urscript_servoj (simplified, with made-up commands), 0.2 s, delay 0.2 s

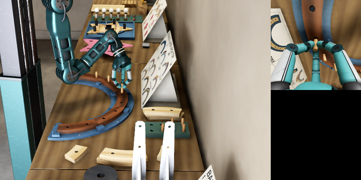R joints -43 -1 128 -39 -107 -128, 332 142 934, 0 0 -100, -89 46 0, 8, tips 0 -13 152, 9 5 153, -11 6 152. Torso joints 743. Base. Camera 635 -1575 1788, -12 88 -45, 99 15 2
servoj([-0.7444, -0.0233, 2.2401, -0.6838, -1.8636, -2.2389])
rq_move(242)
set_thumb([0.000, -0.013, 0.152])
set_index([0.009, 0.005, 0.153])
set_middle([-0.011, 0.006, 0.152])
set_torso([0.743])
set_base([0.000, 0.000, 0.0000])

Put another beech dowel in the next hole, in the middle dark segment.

servoj([-0.7453, -0.0351, 2.2103, -0.6768, -1.8319, -2.2114])
rq_move(255)
set_thumb([0.000, -0.008, 0.150])
set_index([0.004, 0.001, 0.149])
set_middle([-0.006, 0.002, 0.149])
set_base([0.000, 0.000, -0.0001])
